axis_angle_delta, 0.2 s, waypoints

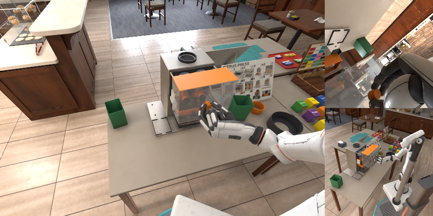R 507 149 339, 78 61 9, -56 76 -31, 17, tips 22 46 176, 34 85 178, 9 82 177, -15 61 80, -31 59 72. Base. Camera 16 183 827, 63 23 -74, 34 -94 0

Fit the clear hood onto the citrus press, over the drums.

position: 1.1 -1.1 -3.6; rotation: 0.71 0.26 -0.65 3.0; gripper: 0.2; thumb: 0.2 2.8 -1.0; index: -0.3 -1.7 -0.6; middle: -0.1 -1.1 -0.6; ring: 0.0 0.0 0.0; little: 0.1 0.0 0.1
base: 0.0 0.0 0.0
